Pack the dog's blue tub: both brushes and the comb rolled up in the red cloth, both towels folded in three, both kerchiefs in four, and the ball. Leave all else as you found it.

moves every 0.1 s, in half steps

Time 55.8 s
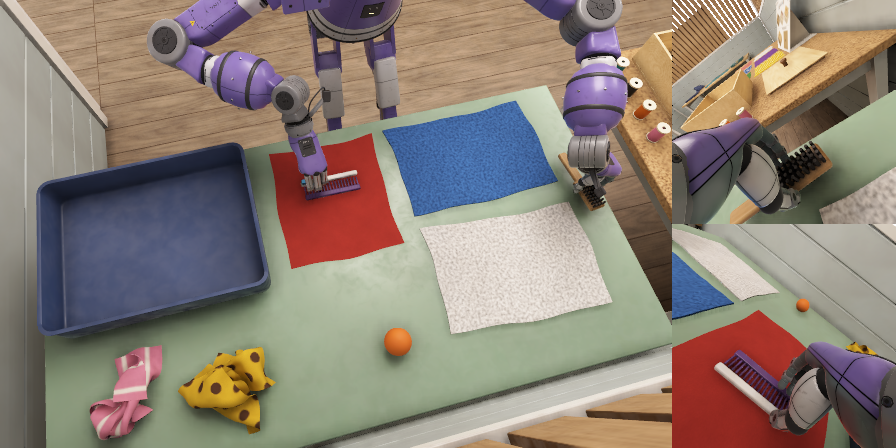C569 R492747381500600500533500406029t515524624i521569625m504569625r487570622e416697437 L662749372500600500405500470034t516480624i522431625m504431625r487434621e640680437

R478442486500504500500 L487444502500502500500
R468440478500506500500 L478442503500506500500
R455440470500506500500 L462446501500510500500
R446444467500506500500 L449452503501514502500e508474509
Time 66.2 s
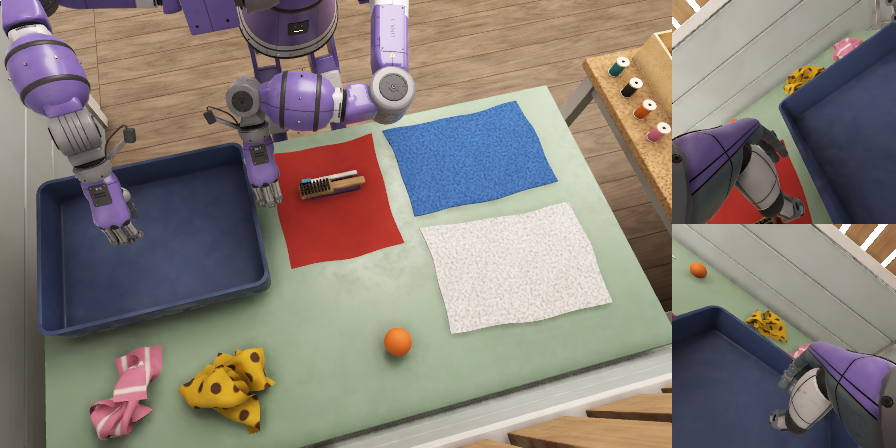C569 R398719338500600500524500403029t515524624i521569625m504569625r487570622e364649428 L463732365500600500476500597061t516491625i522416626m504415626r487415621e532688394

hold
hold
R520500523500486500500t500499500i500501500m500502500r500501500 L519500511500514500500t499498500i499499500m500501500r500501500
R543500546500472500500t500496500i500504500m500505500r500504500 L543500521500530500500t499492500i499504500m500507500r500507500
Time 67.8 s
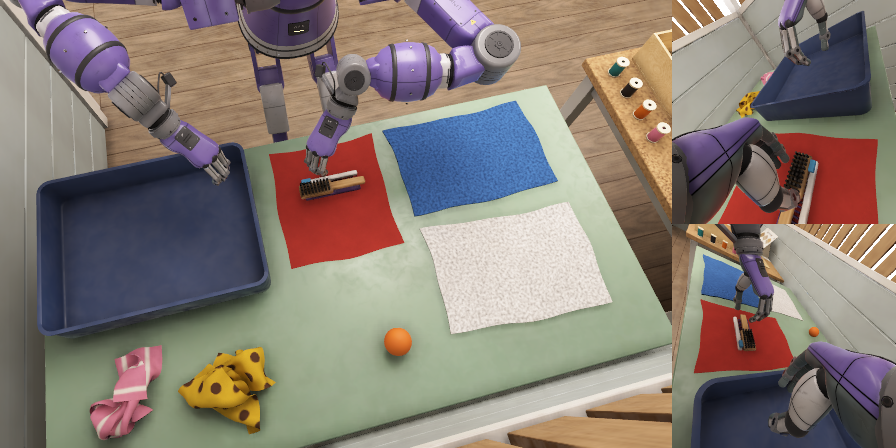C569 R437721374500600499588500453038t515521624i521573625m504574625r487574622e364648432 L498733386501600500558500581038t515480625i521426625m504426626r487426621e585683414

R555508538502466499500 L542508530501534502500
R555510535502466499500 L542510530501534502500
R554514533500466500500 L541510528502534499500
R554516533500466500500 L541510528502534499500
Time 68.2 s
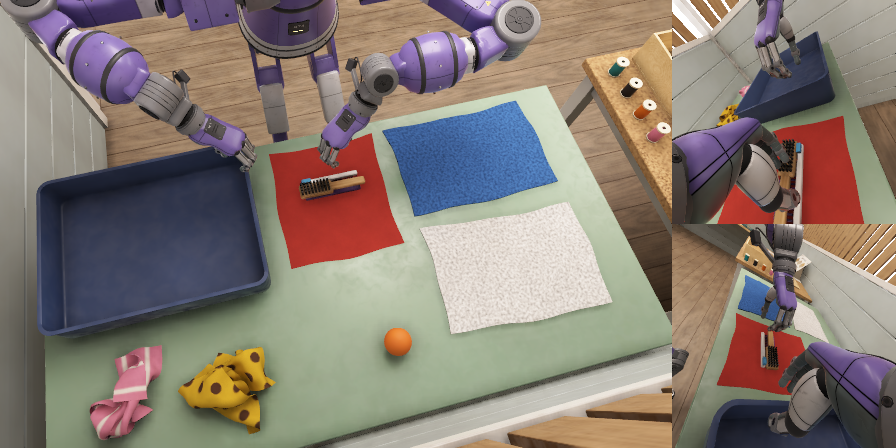C569 R449724382500600499597500478038t515521624i521573625m504574625r487574622e363662425 L507735392501600500577500563038t515480625i521426625m504426626r487426621e596679427

R554518533502466499500 L539514529500534500500
R554522533502466499500 L537516530501534502500
R555526535500466500500 L540518534501534502500
R555532538500468500500 L539520536500532500500
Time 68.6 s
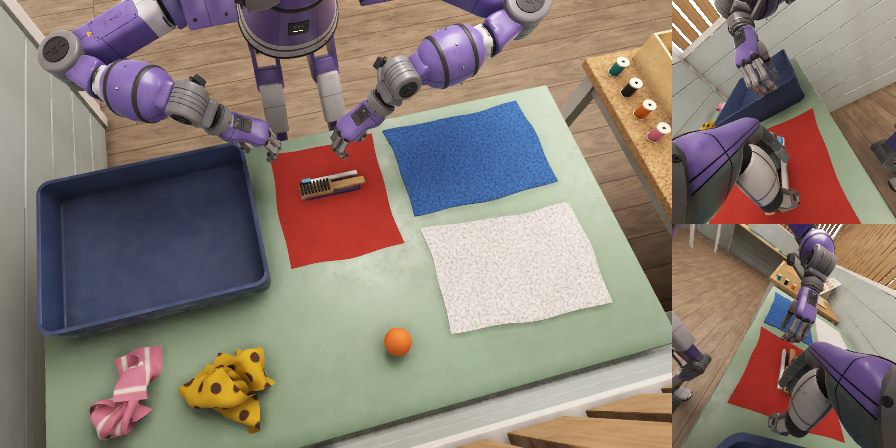C569 R459728388500600500600500500038t515521624i521573625m504574625r487574622e368686416 L514739398500600500589500545038t515480625i521426625m504426626r487426621e603676438

R549540540500470500500 L532524541500530500500
R540548541500474500500 L526528543502526499500
R529556536500482500500 L520530540502518499500
R521558527500488500500 L512528535500512500500e507500522
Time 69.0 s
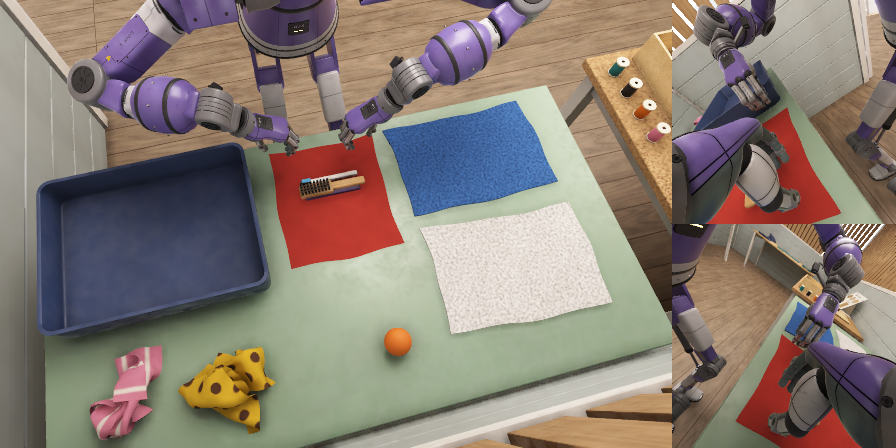C569 R469740397500600500598500520038t515521624i521573625m504574625r487574622e376700412 L520745408500600500596500527038t515480625i521426625m504426626r487426621e606677447

R514560524500492500500 L506528534500508500500e504504517
R509558520500496500500 L502526528500506500500
R503536512500498500500 L501516516
hold
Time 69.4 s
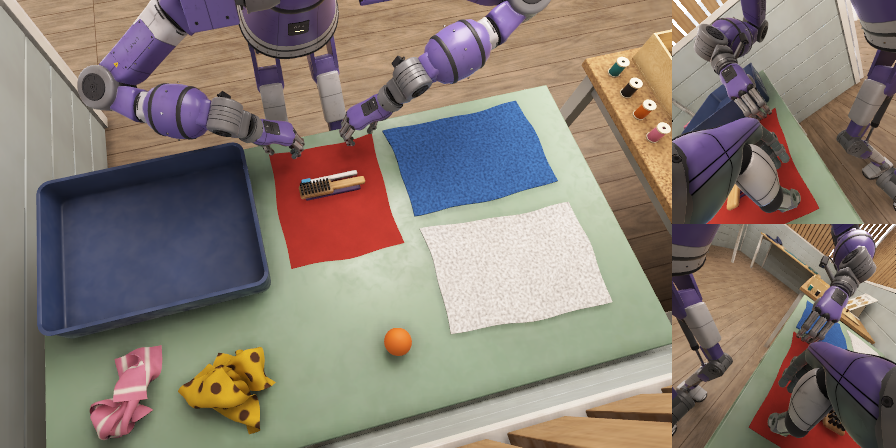C569 R470750401500600500597500523038t515521624i521573625m504574625r487574622e377706414 L521749413500600500597500523038t515480625i521426625m504426626r487426621e607678450

hold
R500500500 L500500500
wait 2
R500516500501500497500 L501518497499500503500
R499530498501500494500 L502532496
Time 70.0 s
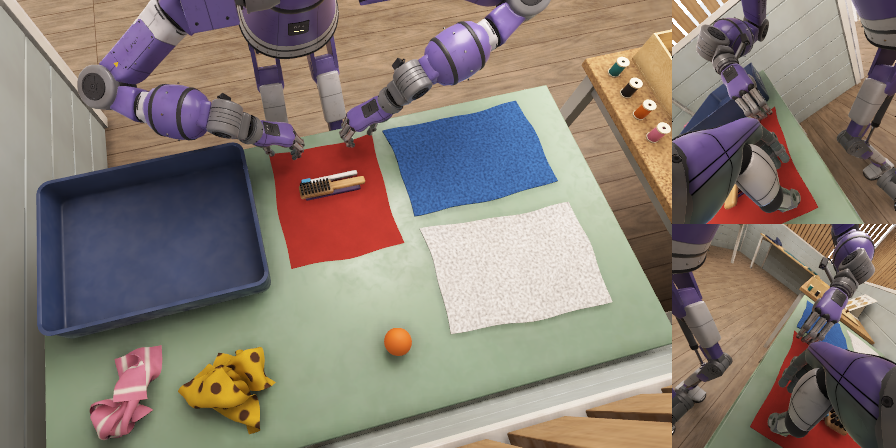C569 R470752401501600500597499523038t515521624i521573625m504574625r487574622e377707415 L521752412499600500597501523039t515480625i521426625m504426626r487426621e607678450

R497530499 L502528496499500503500
R498520501 L501518497
R500514500 L500514500
R500512500 L500512500
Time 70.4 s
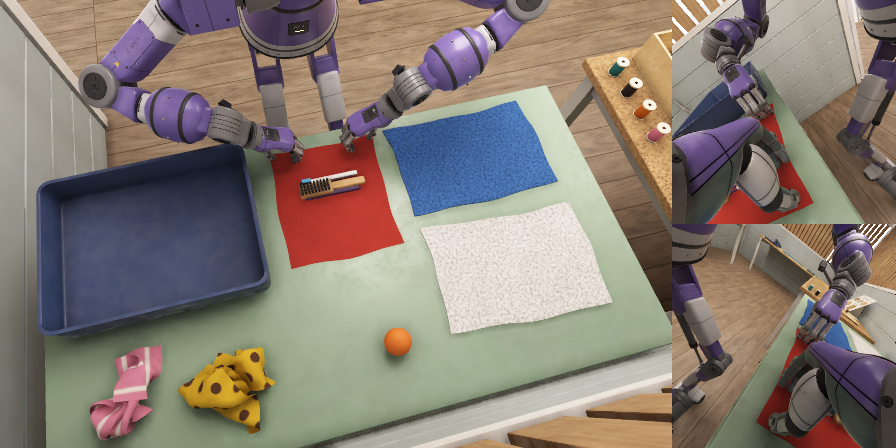C569 R470756401502600501597497523038t515521624i521573625m504574625r487574622e377707417 L521756412498600500597502523039t515480625i521426625m504426626r487426621e606681449

L500508500
R500504500
hold
hold
R503504501t500505500i500496500m500495500r500494500 L497502499t500494500i500504501m500506500r500505500
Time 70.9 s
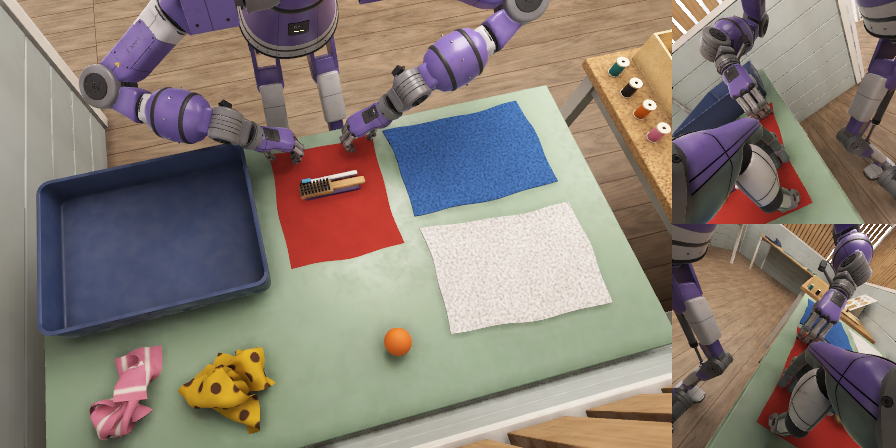C569 R470756401502600500597498523038t515520624i521573625m504573625r487573622e377708417 L521756412498600500597502523038t515480625i521426625m504427626r487426621e606681449

R506504501 L494502499
R507504503i500496500m500495500r500494500 L493502497t500494500i500505500m500506500r500505500
R507504503t500504500i500496500m500495500r500494500 L493502497t500494500i500507500m500506500r500505500
R507504503t500504500i500496500m500495500r500494500 Lt500495500i500506500m500506500r500505500
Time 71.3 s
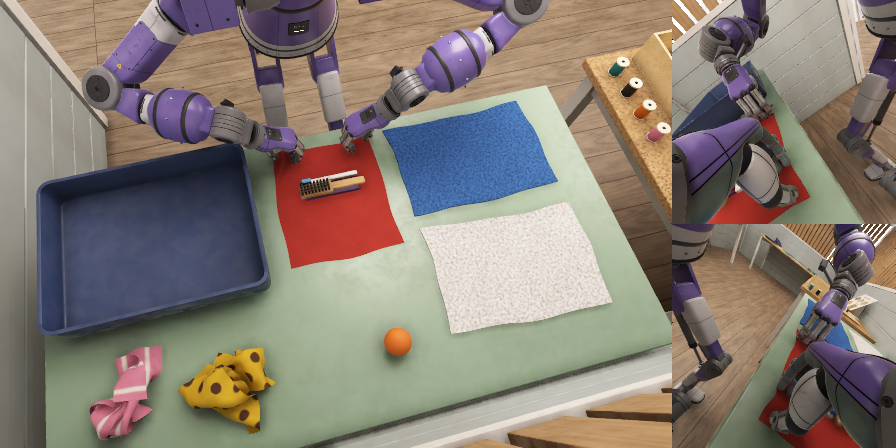C569 R471756401502600500597498523028t514524624i521567625m504566625r487565622e378709417 L520756412498600500597502523024t515474625i521434626m504435626r487433622e606682448

R507504500i500496500m500495500r500494500 L494502499t500494500i500506500m500506500r500505500
R507504500t501505500i500496500m500495500r500494500 L493504497t500494500i500507500m500506500r500505500
R507504500t501505500i500496500m500495500r500494500 L493504497t500494500i500506500m500506500r500505500
R507504503t501505500i500496500m500495500r500494499 L494504499t500493499i500507499m500506499r500505500
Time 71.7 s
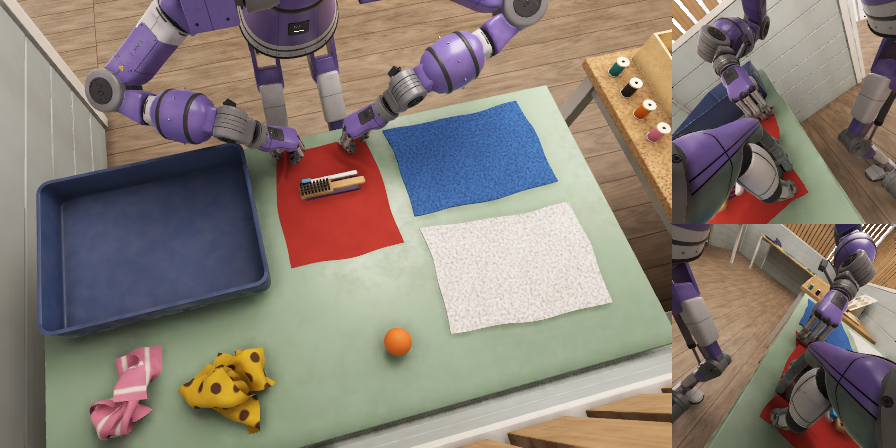C569 R473756401502600500597498523020t515527624i521563625m504561625r487558622e379710416 L519756411498600499597502523013t515469625i521441626m504442626r487439622e605682447

R507504503t500505500i500495500m500495500r500494499 L494504499t500493499i500507499m500506499r500505500
R507504503t500506500i500495500m500495500r500494500 L493502500t500493500i500506500m500506500r500505500
R507504503t500506500i500495500m500495500r500495500 L494502499i500504500m500505500r500505500
Rt500506500i500495500m500494500r500495500 L497502499t501495500i500505500m500505500r500505500
